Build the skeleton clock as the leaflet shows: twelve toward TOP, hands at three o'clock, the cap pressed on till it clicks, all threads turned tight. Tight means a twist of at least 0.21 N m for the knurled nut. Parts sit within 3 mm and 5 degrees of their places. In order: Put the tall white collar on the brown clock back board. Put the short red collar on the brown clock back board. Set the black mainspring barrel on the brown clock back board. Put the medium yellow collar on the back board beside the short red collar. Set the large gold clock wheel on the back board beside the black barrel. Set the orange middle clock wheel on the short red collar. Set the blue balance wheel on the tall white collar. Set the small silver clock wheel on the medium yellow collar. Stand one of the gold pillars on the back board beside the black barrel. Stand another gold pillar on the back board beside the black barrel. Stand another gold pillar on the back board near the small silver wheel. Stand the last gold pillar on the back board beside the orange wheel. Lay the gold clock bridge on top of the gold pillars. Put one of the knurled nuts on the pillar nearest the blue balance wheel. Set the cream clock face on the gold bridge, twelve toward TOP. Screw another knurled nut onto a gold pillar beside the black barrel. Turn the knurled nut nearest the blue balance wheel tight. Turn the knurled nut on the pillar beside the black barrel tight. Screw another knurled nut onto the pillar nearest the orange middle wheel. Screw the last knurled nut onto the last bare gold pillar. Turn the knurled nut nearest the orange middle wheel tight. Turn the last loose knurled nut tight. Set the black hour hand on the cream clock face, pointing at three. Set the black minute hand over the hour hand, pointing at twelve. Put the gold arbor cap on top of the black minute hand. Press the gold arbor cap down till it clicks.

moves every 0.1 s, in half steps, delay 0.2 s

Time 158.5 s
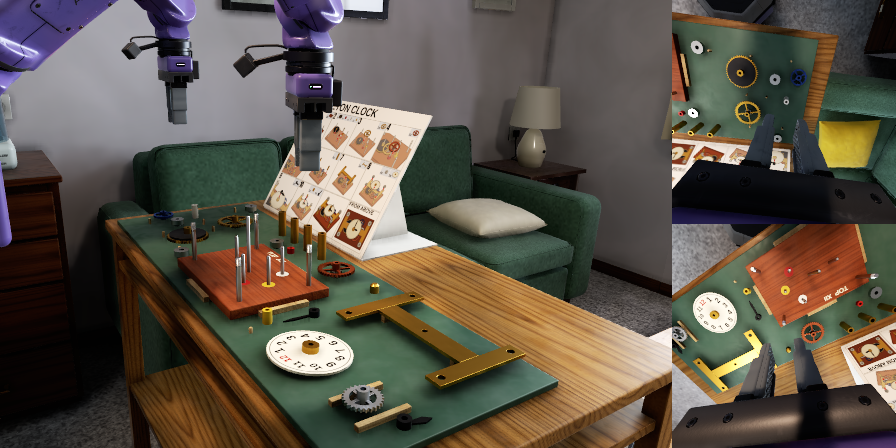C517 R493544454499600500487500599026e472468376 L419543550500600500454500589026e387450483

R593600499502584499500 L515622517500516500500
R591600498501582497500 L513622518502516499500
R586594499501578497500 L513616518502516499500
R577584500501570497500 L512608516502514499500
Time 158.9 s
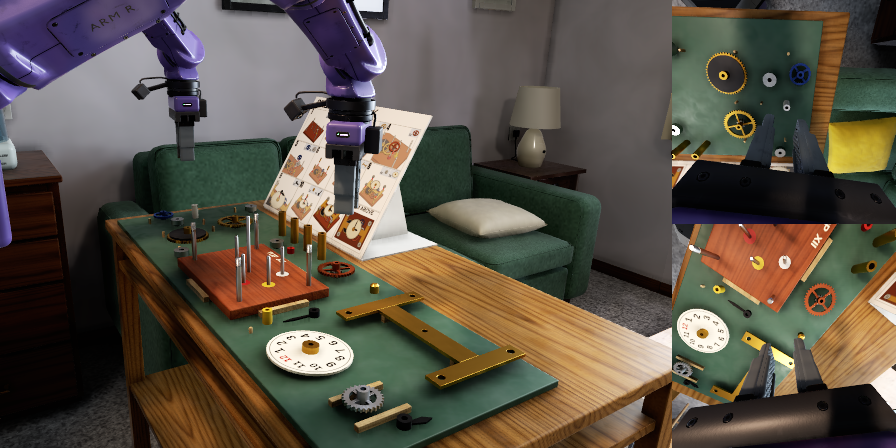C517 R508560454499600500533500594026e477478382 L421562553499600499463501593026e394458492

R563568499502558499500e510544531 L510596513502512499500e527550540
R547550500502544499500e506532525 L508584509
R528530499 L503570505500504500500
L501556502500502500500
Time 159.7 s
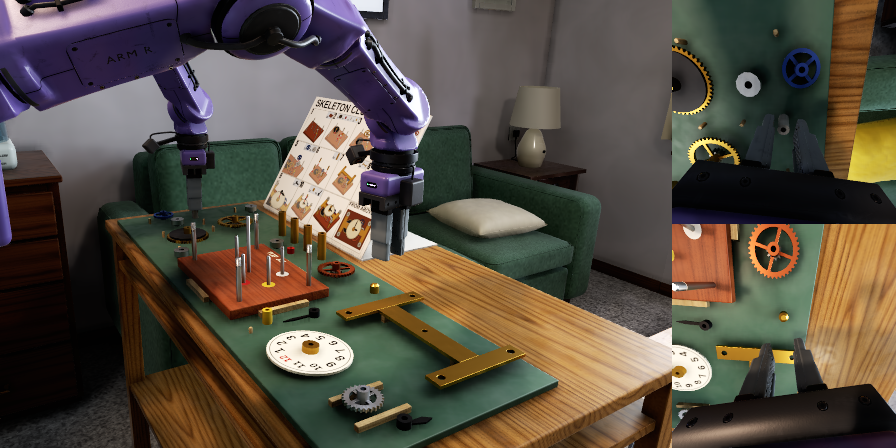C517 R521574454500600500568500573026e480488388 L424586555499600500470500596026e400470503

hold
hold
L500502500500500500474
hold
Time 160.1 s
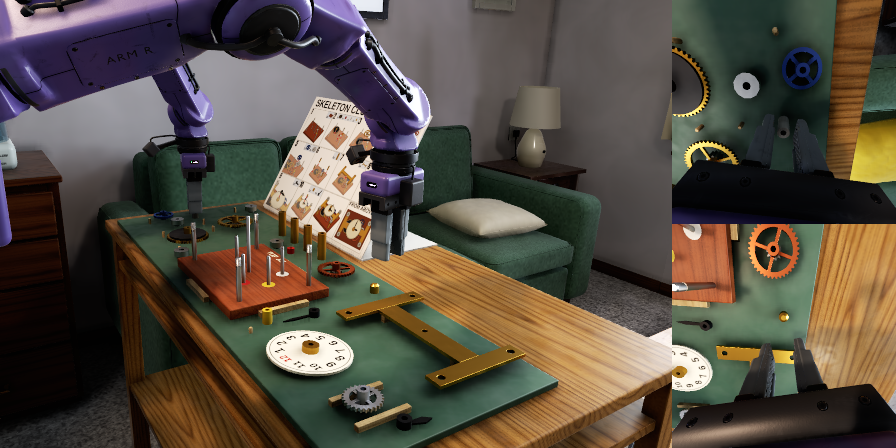C517 R521574454499600500568500573026e480488388 L424587555500600500470500596026e401471504

L500502500
hold
L499498498
L499480498
L501458494500502500500
L516442476502510499500
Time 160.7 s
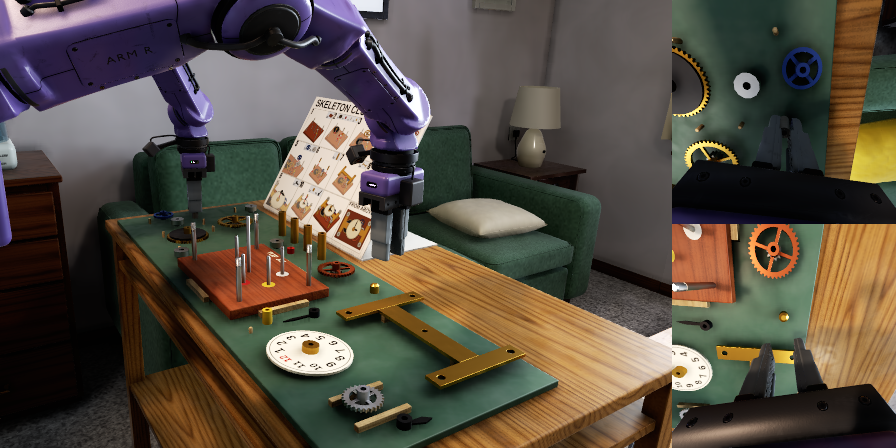C517 R521574454500600500568500573026e480488388 L424587555500600500470500596012e401471503

L531438451500520500500
L548446421500532500500e497456429
L558458403500540500500e500464423
L565468392500546500500e497466429
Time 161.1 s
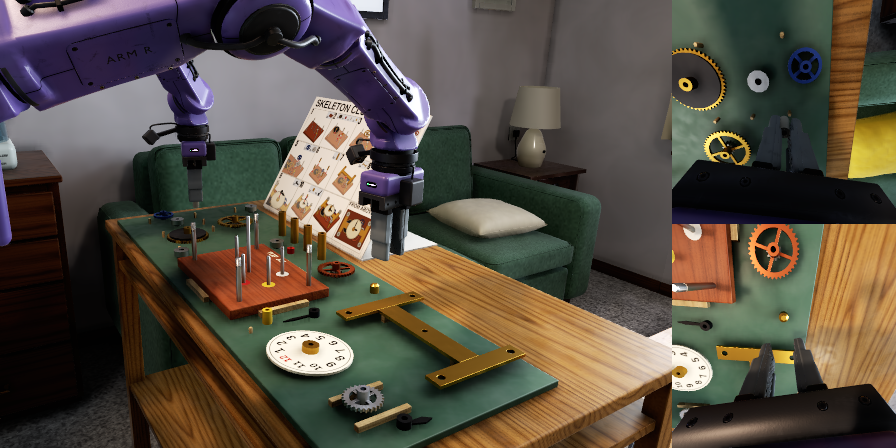C517 R521573454500600500568500573026e480488388 L426578551500600500477500597012e399464496

L566472387498546501500e483466449
L569472387498546501500e478466464
L568472385498546501500e474470473
L569472387499548498500e477474479
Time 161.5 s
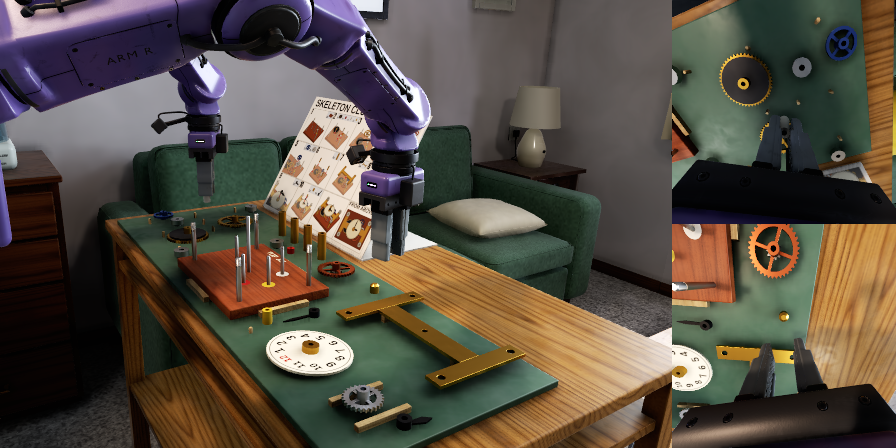C517 R521574454499600500568500573026e480488388 L437572534500600501501499600012e398459486

L571472386499548498500e482480478
L571472386499548498500e489484481
L570472384500548500500e493492485
L570474384500548500500e499496494
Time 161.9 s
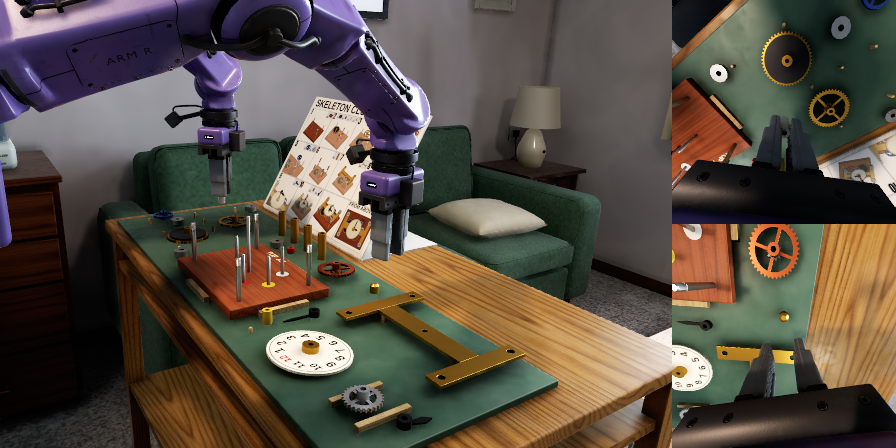C517 R521574454499600500568500573026e480488388 L449567515500600501528500596012e396456482

L570478384498546501500e506504494
L571490386497546499500e518514498
L571504386497548499500e527526502
L570516384499548498500e535538504
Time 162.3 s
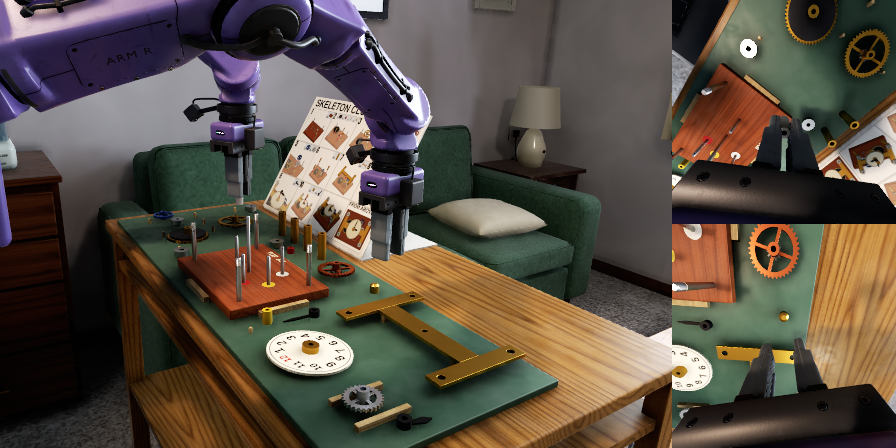C517 R521573454500600500568500573026e480488388 L460562496499600501553500585012e397457481

L569522387499548498500e542548507
L565524392499544498500e544554511
L559526405499538498500e542556512
L546526425499530498500e535550511
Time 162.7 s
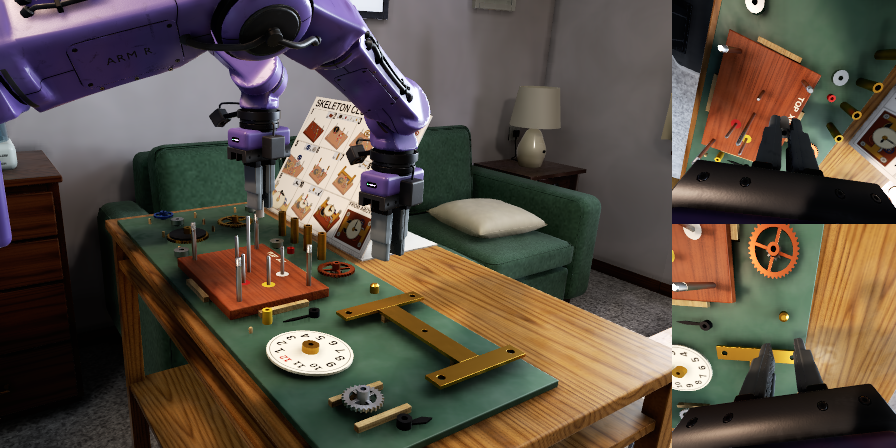C517 R521574454500600500568500573026e480488388 L472564478499600500574500568012e404464482

L532524450499520498500e526538505
L517518471499512498500e514522501
Le506508499
hold
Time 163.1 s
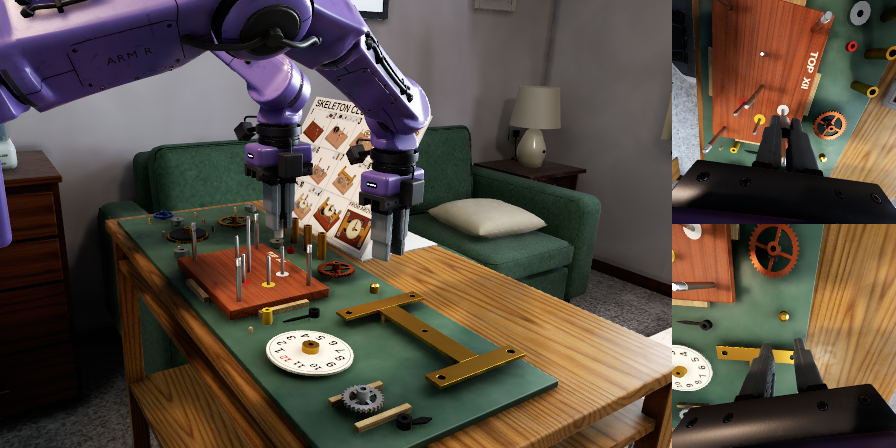C517 R521574454500600500568500573026e480488388 L479568467500600500583500555012e409471483

hold
hold
hold
hold
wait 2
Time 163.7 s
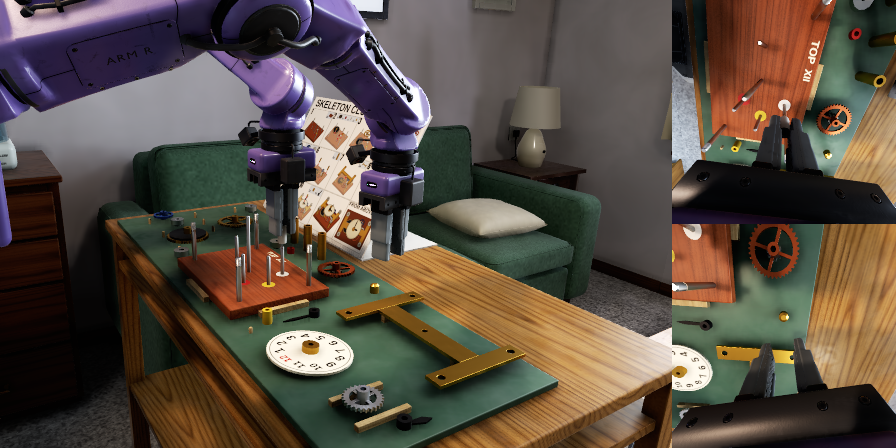C517 R521574454500600500568500573026e480488388 L480569465500600500585500553012e409472483

hold
L498504501
L498508501
L499510503
L500510500e502504508
L500510500e502506511
L500510500e502508515
L500510500e500506512
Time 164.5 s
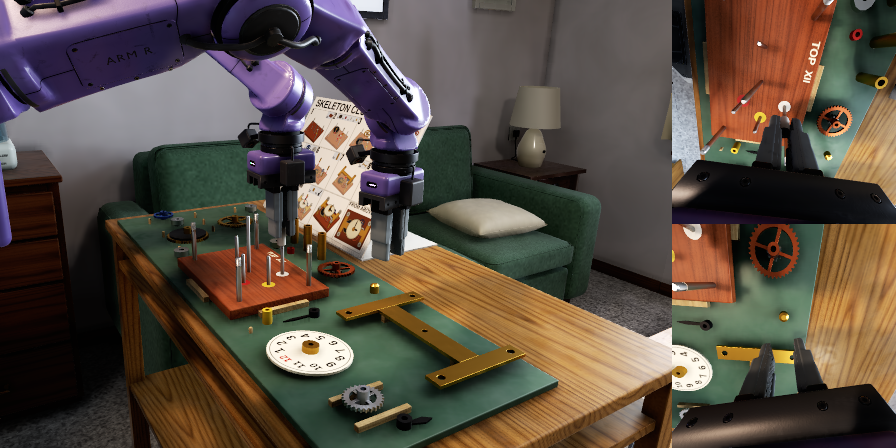C517 R521573454500600500568500573026e480488388 L480570465500600500585500553012e410473484

L500510500e501504509
L500512500
L500514500
L500516500
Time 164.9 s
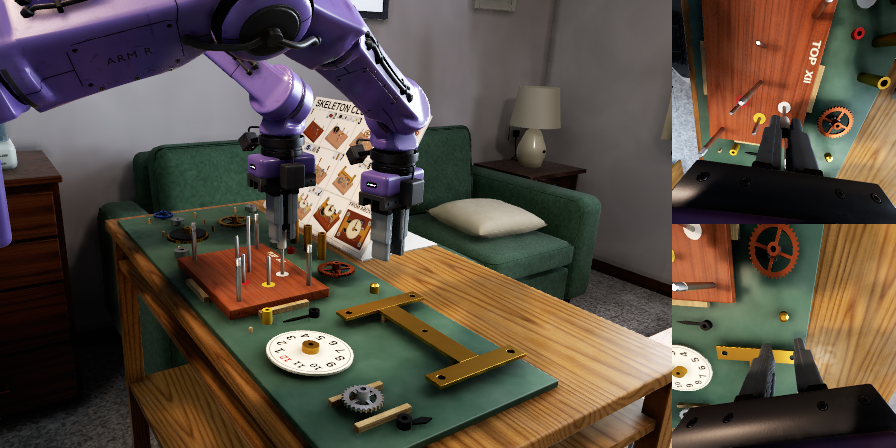C517 R521574454500600500568500573026e480488388 L480571465500600500585500553012e410475485

L500516500
L498516501
L498516501
L498518501
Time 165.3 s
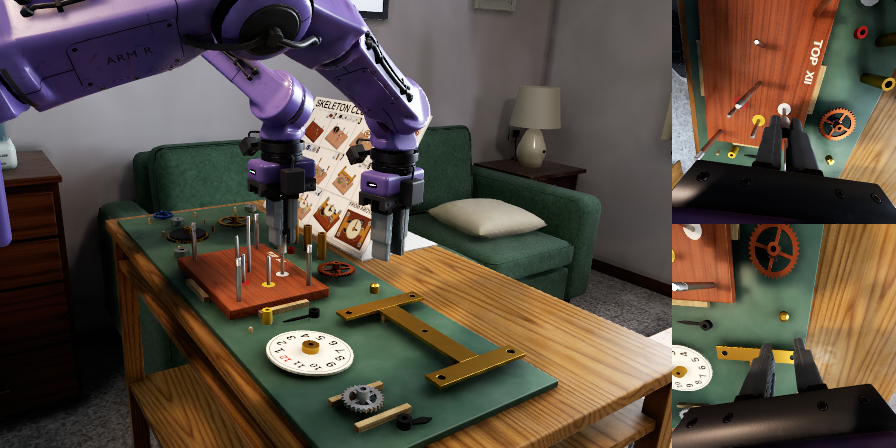C517 R521574454500600500568500573026e480488388 L480573465500600500585500553012e411475485

L500518500
L500518500
L500516500
L500516500
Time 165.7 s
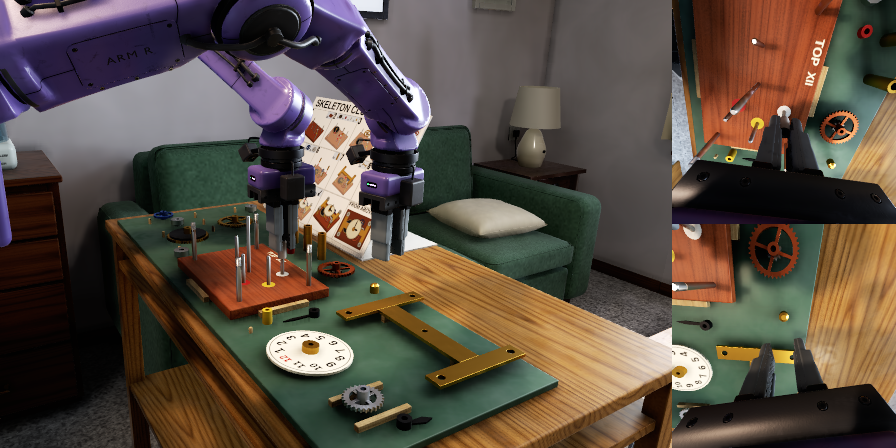C517 R521574454499600500568500573026e480488388 L480576465500600500585500553012e412477485

L500518500
L500518500
L500518500
L498516501
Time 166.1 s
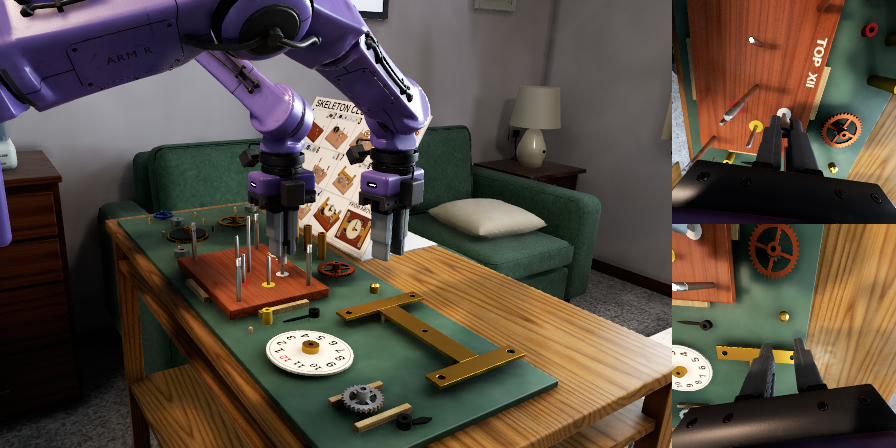C517 R521574454500600500568500573026e480488388 L480578465500600500585500553012e412478485

L498516501e501506506
L497516499e502508511
L500518500e503512512
L500516500e502510511
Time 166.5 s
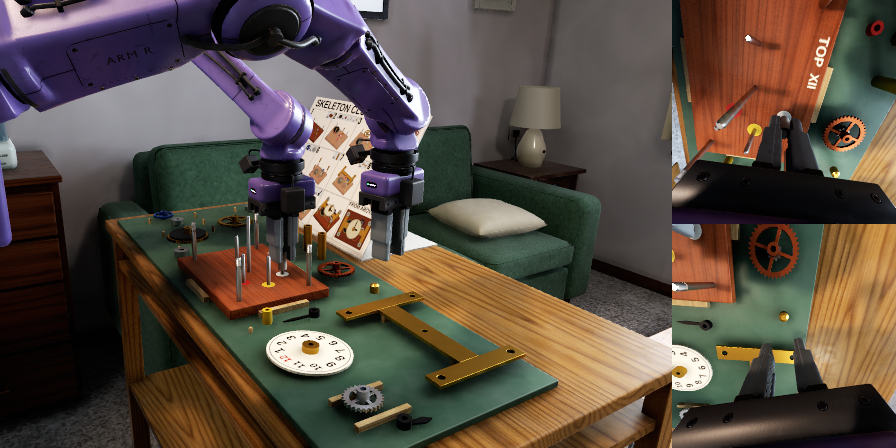C517 R521574454500600500568500573026e480488388 L480581465500600500585500553012e413480485

Le500504507
hold
hold
hold
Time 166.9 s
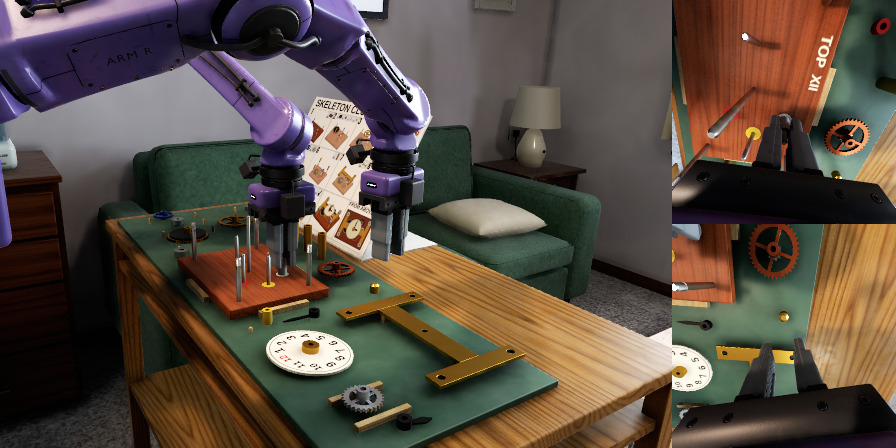C517 R521573454500600500568500573026e480488388 L480582465500600500585500553012e413482487

L500504500500500500516
hold
hold
hold
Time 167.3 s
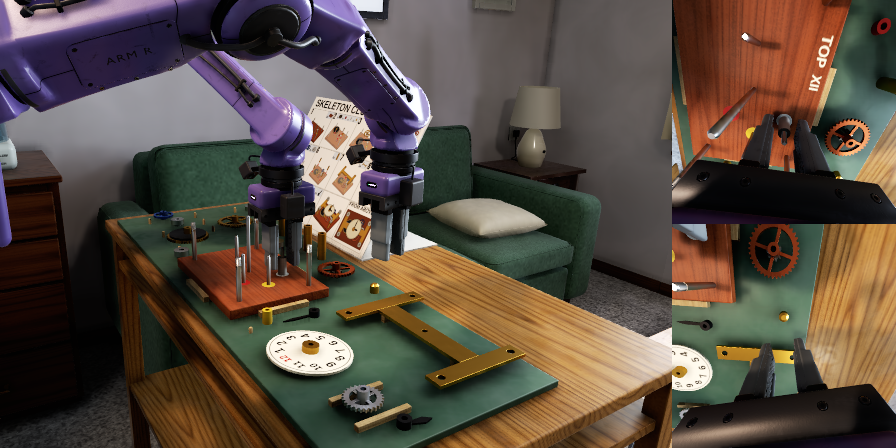C517 R521574454499600500568500573026e480488388 L480583465500600500585500553028e414482487

L498498501
L498480501
L497458502
L490428511
R497502502 L481408519501500502500
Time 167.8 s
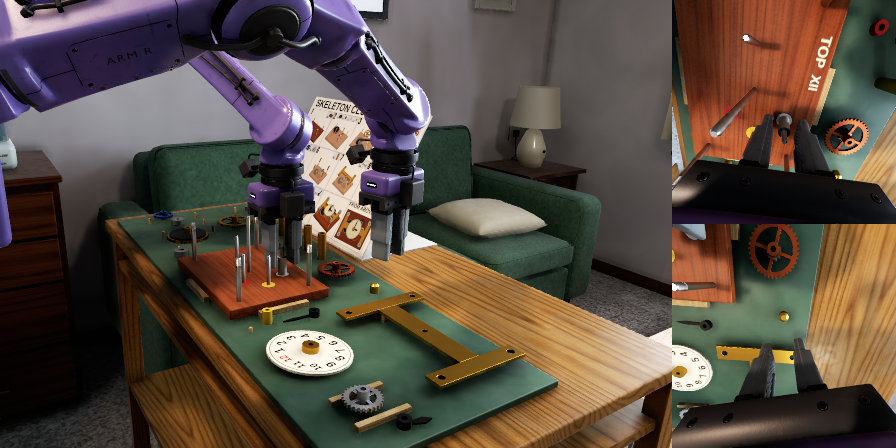C517 R521574454499600500568500573026e480488388 L480580465501600500585500553028e413480487

R486500516499494498500 L465402538
R472498534499490498500 L446414557
R451496558499482498500 L429452579e430438562
R437494576500476500500 L417492591e431456571
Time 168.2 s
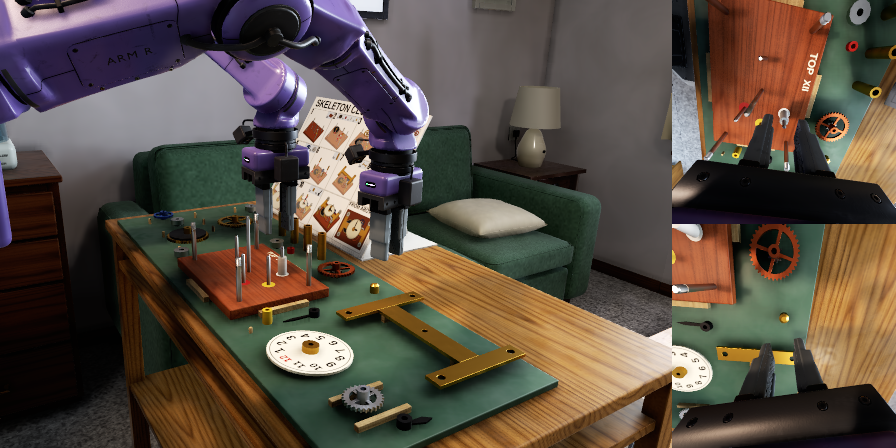C517 R520573456500600500567500575026e479488390 L475565470500600500585500553028e405469491

R425494593500472500500 L412524598
R417494602500468500500 L411542599
R414494604500468500500 L410548598
R410494607500466500500 L409550596
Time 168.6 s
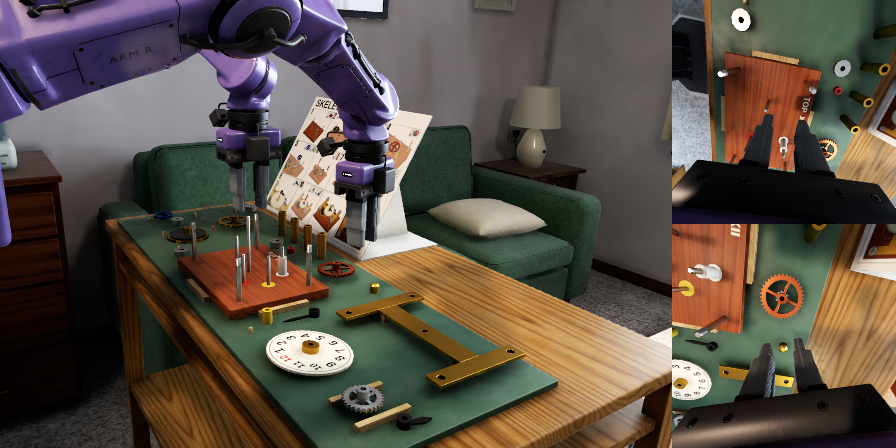C517 R510572468500600500557500582026e477488396 L463564483500600500585500553028e397464499

R409494605500468500500 L409550596
R410494607501466502500 L409550596
R410496607503468501500 L411550597
R415504602503468501500 L412550594
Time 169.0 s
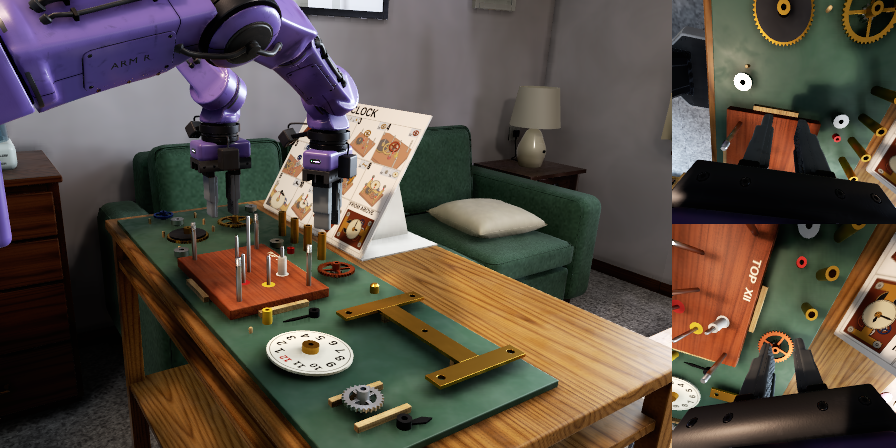C517 R494571487500600499538501592026e468492411 L447573501500600500585500553028e386463512

R431534580502476499500 L418546588e441512553
R455566553500484500500 L424542579
R479584527500492500500 L441534564
R493586511 L457526548
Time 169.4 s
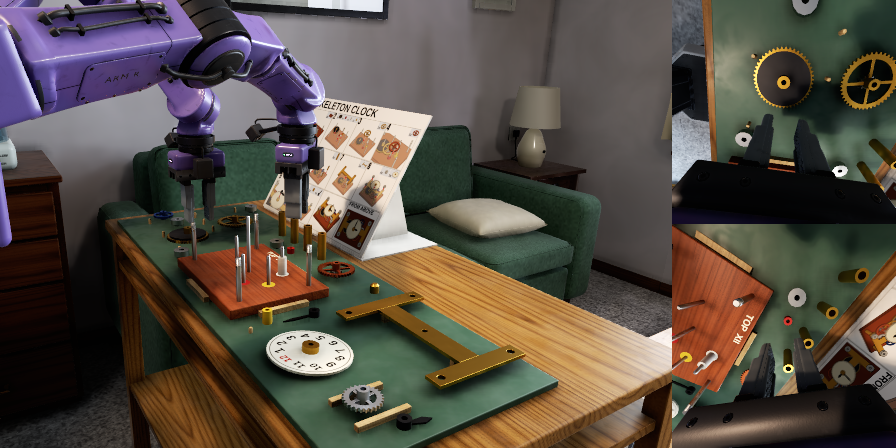C517 R482573500500600500525500597026e461497421 L434580515500600500585500553028e379464518

R499574503 L475516527
R500562500 L487508513
R500544500
R500530500
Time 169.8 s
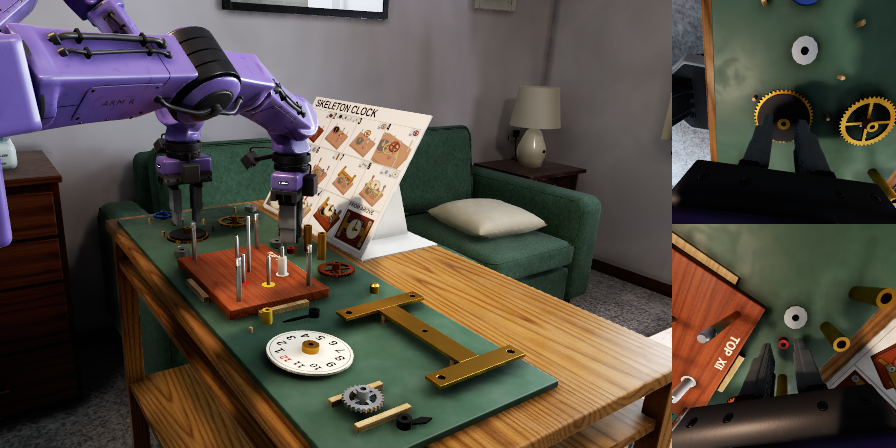C517 R481587502500600500523500597026e456510426 L427584522500600500585500553028e373466524

hold
hold
hold
hold
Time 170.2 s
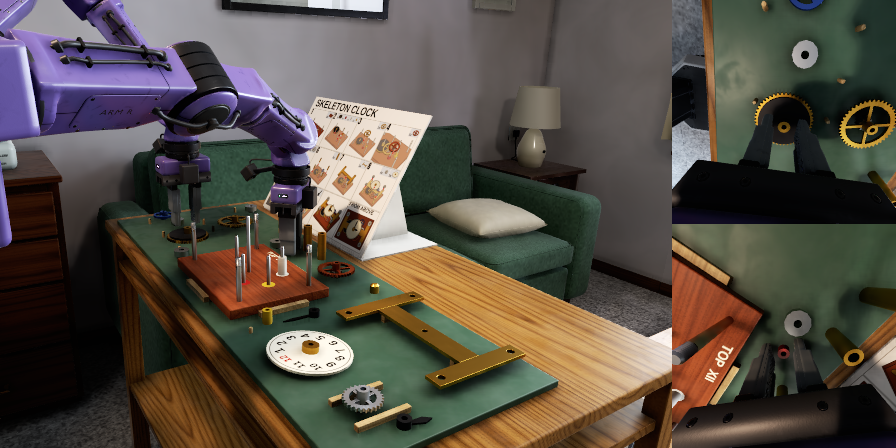C517 R481590502500600500523500597026e456512426 L427584523500600500585500553028e373466524

hold
R500504500
hold
hold
R500504500500500500474
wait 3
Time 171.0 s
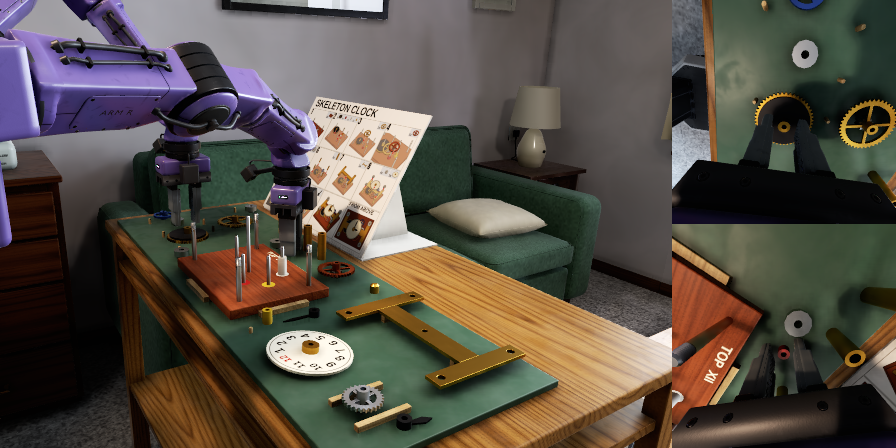C517 R481591502500600500523500597026e456513426 L427584522500600500585500553028e373466523

hold
hold
R500490500 L500504500
R501468502 L502510499
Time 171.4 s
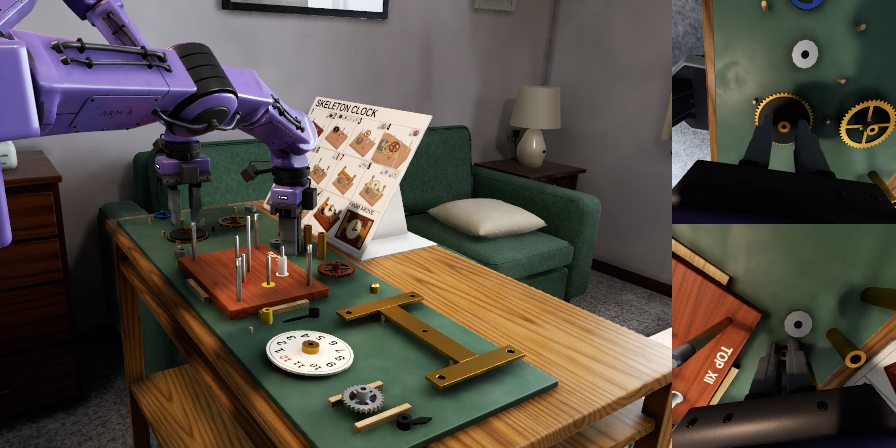C517 R481591502500600500523500597013e456513426 L427584522500600500585500553028e373466523

R501440497500504500500e512442488 L502516499
R497416488500512500500e521416480 L502524499
R490410469500534500500e532392460 L500526500
R482418443500564500500e541380440 L498522501
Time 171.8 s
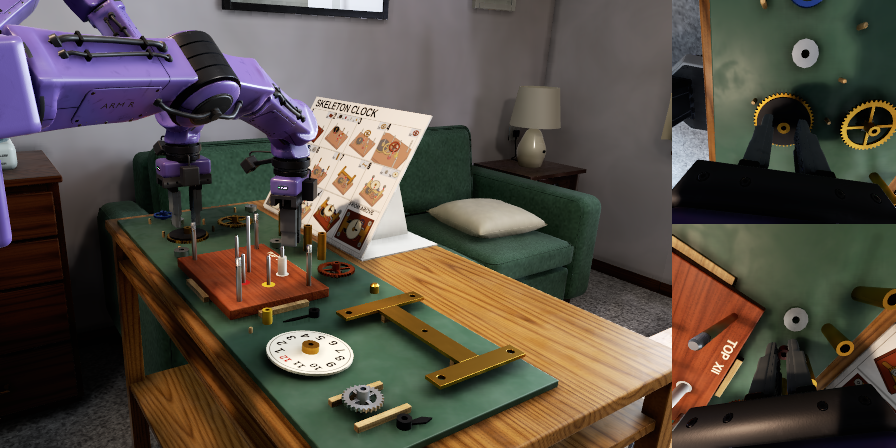C517 R481583502500600500524500597013e457506425 L427586522500600500585500553028e374467524

R472432421500588500500e542378423 L500514500
R469442407499602503500e535384415
R465446402499608503500e522392414
R467448400499610503500e512398416
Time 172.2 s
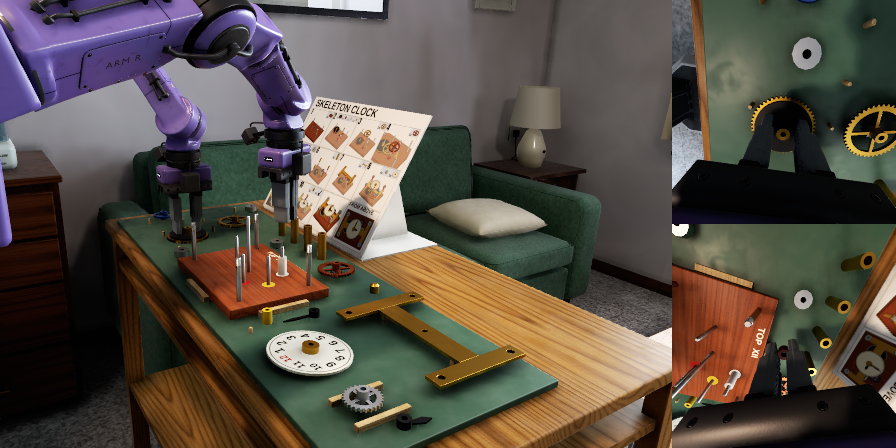C517 R477570492501600501561499579013e464487414 L427588523500600500585500553028e376468524

R465450402498610501500
R466454399498612501500
R466470399498612501500
R466492399498614501500e484434428
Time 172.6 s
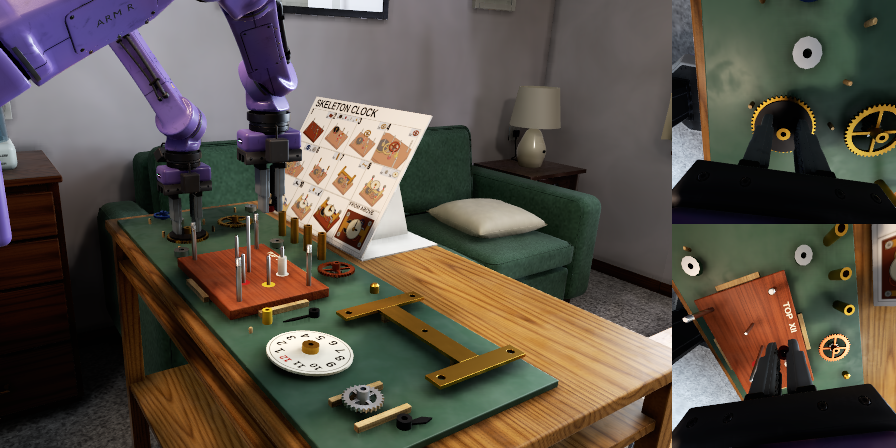C517 R473563478500600501593499537013e466475403 L427588522500600500585500553028e376468524

R469524407498604501500e484452447
R475554424498586501500
R481568446498562501500
R488566465500540500500
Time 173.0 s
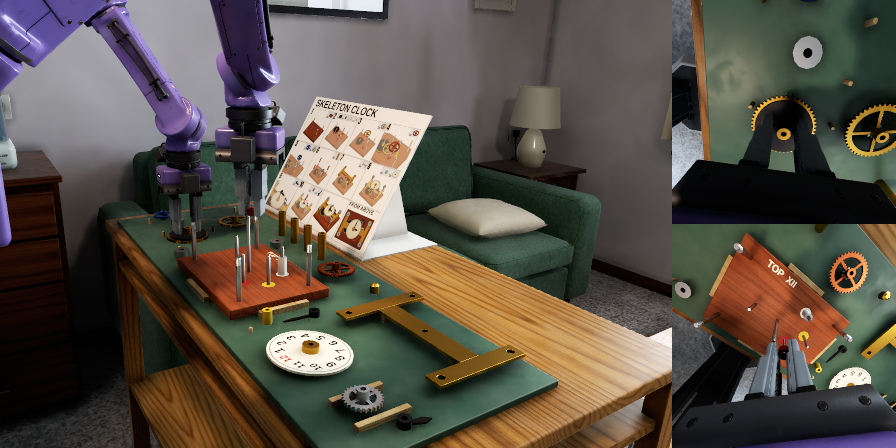C517 R467563460500600500596500471013e464463391 L427588522500600500585500553028e376468524

R492550479500524500500
R495530489
hold
hold
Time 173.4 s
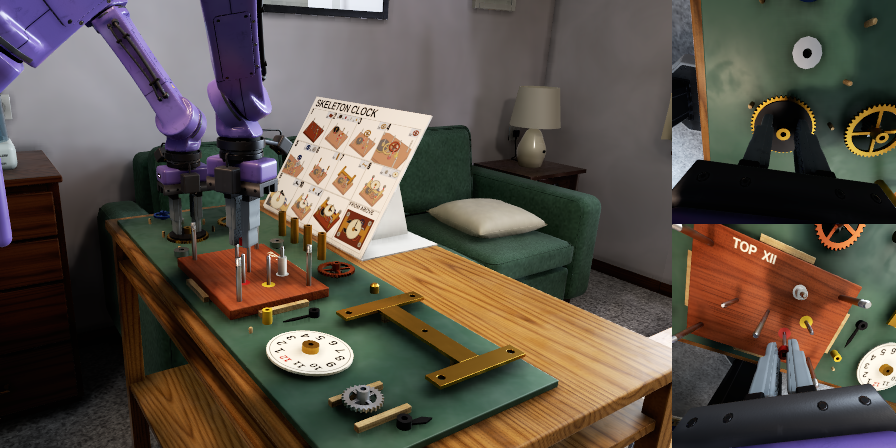C517 R465572456500600500589500454013e464464392 L427588522500600500585500553028e376468524

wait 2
R501504502
R501506502
R501508502
R502510499
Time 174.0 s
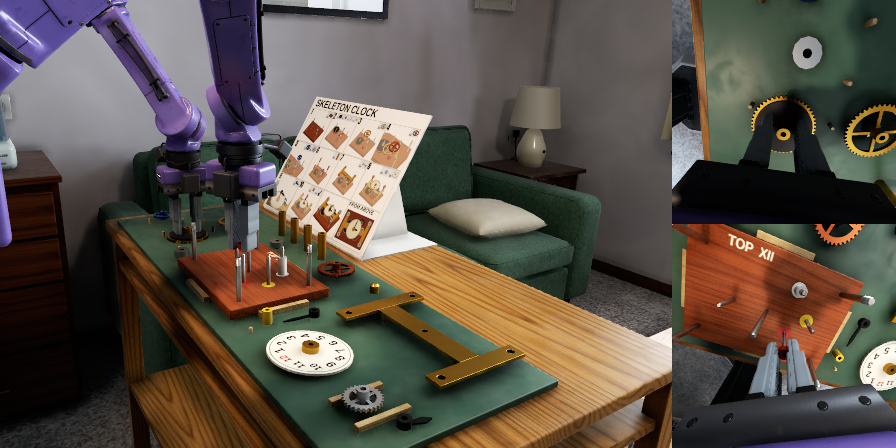C517 R465572456500600500588500453013e464464392 L427588522500600500585500553028e376468524

R502510499
R500510500
R500510500
R500510500
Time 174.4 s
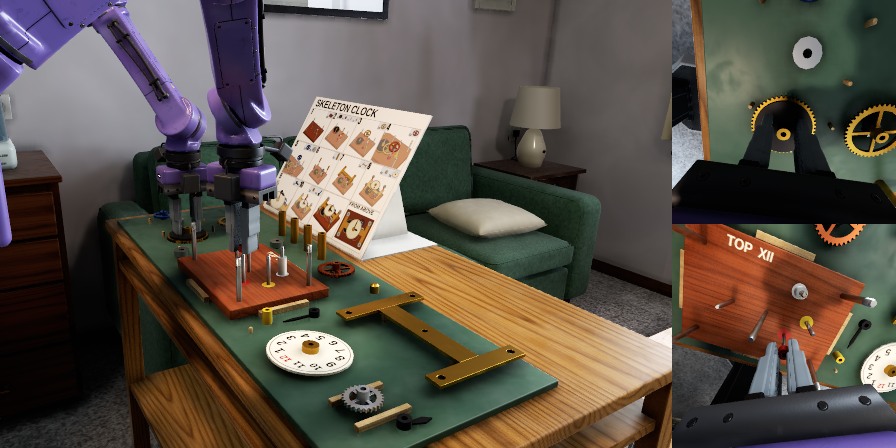C517 R466574456500600500588500453013e465465392 L427588522500600500585500553028e376468524

R500512500
R500514500
R500518500
R501520502
